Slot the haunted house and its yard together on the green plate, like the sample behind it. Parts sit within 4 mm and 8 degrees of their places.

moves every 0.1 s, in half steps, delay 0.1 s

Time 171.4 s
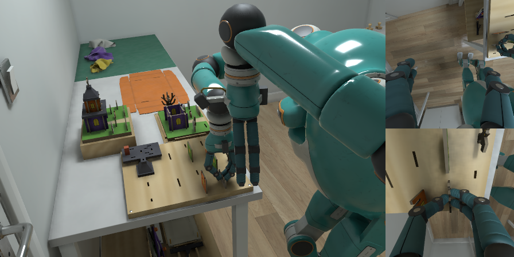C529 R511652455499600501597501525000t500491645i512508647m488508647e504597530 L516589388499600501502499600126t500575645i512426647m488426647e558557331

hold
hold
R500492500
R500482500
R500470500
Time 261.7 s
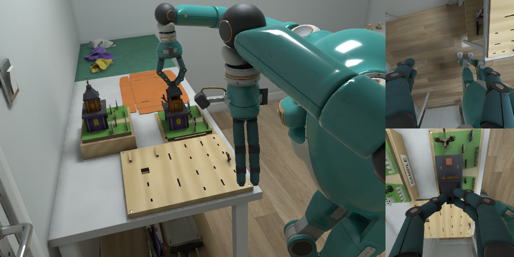C529 R473612547500600500597500525011t500486646i512515646m488515647e535569587 L516589388499600501502499600126t500575645i512426647m488426647e558557331

hold
R500500500
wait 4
R500502500
R500504500
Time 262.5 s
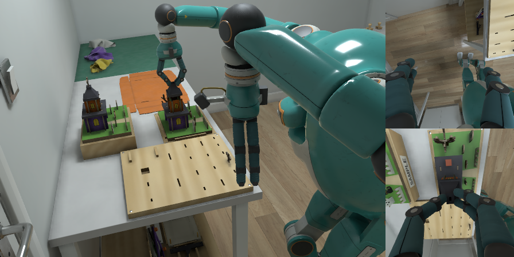C529 R473612547500600500597500525011t500486646i512515646m488515647e535570587 L516589388499600501502499600126t500575645i512426647m488426647e558557331

R500506500502498499500
R500508500
R497506500
R499504498
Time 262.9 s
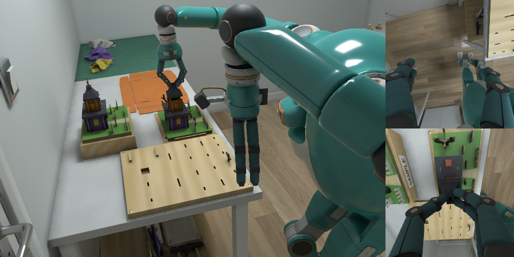C529 R473613547501600501597499525011t500486646i512515646m488515647e535570587 L516589388499600501502499600126t500575645i512426647m488426647e558557331

R500504500
R500506500
R500506500
R500506500
